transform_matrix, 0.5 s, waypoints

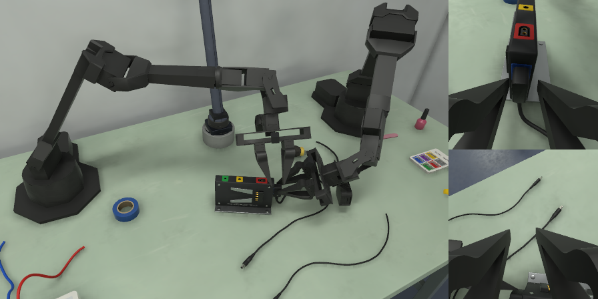R 366 -8 162, 60 -12 -79, -30 -95 -9, 23. L 313 48 65, -36 -77 -53, -91 41 2, 26. Camera 778 -288 646, -71 28 -64, 36 93 1
right matrix: 0.739 -0.300 0.603 0.366 -0.289 -0.950 -0.118 -0.008 0.609 -0.087 -0.789 0.162; gripper: 0.023
left matrix: -0.200 -0.912 -0.359 0.313 -0.490 0.410 -0.769 0.048 0.849 0.022 -0.528 0.065; gripper: 0.026

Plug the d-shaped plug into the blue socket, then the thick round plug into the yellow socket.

right matrix: 0.628 -0.602 0.493 0.393 -0.552 -0.791 -0.263 -0.044 0.548 -0.107 -0.829 0.113
left matrix: -0.200 -0.912 -0.359 0.332 -0.487 0.411 -0.771 0.098 0.850 0.020 -0.526 0.099
